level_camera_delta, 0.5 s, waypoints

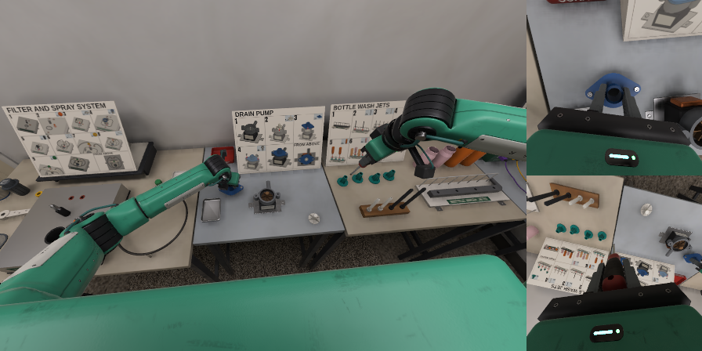R 305 406 367, 5 94 34, -89 20 -41, 33. L -147 709 481, 6 95 30, 98 -1 -17, 30. Base. Head -5 53. Camera 1622, 0 80 60, 100 0 0

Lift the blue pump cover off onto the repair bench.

R501500500500500500467 L501505501500500500470 B500500500 E499499
